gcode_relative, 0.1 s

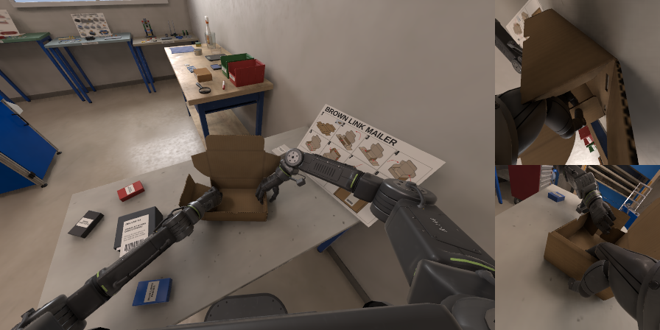R 465 -111 29, -29 2 -96, -3 100 3, 22, tips 13 28 102, 18 62 106, 3 63 105, -11 60 102, -23 60 91. L 514 108 45, 93 10 -36, -10 99 1, 0, tips 15 -32 90, 16 -44 91, 6 -38 53, -9 -36 47, -18 -35 43. Base. Camera 130 -4 609, 68 -5 -74, -7 -100 0

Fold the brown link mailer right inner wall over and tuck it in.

T1 G91 G1 X-8.9 Y5.4 Z-0.1 A0.0 B0.0 C-2.3 S0.0
T1 M100 (thumb) 0.2 4.5 -2.8
T1 M100 (index) -0.1 -2.8 -1.6
T1 M100 (middle) 0.0 -1.5 -0.6
